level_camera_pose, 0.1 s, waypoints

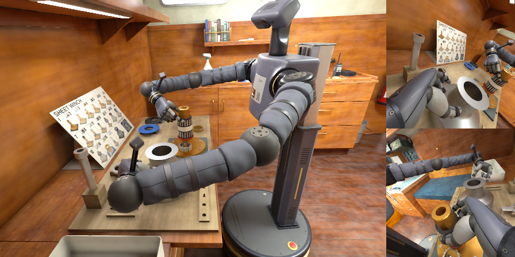R -62 332 814, 80 60 -3, -4 0 -100, 41, tips 16 8 125, 15 83 126, 7 45 63, -10 43 56, -22 42 51. L -158 367 515, 41 47 78, 89 -1 -46, 44, tips 15 -6 125, 15 -87 126, 6 -43 74, -10 -40 66, -21 -40 59. Base. Camera 510, -2 43 90, 100 4 0
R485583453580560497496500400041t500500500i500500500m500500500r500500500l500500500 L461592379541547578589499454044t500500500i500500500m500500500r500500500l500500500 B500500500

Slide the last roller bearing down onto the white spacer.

R484583453580560497496500400027t501500500i500499500m500499501 L461592379540548578589500454045t500501500
